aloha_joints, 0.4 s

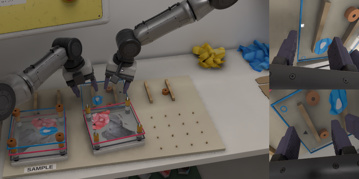R joints 21 61 -91 123 19 -49 -77, 188 -232 879, 9 24 -97, 35 90 26, 56. L joints -7 -9 -47 90 2 -83 36, 228 -136 862, -5 -27 -96, -16 -95 28, 56. Torso joints 633. Base. Camera -801 46 1628, 76 -26 -60, -33 -94 0
[-0.122, -0.158, -0.826, 1.578, 0.032, -1.446, 0.629, 0.60, 0.368, 1.063, -1.593, 2.147, 0.330, -0.858, -1.339, 0.60, 0.633, 0.000, 0.000, 0.000]

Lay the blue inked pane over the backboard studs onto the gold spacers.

[-0.117, -0.153, -0.833, 1.574, 0.039, -1.439, 0.634, 0.60, 0.477, 1.080, -1.674, 2.039, 0.488, -0.710, -1.631, 0.60, 0.634, 0.000, 0.000, 0.000]
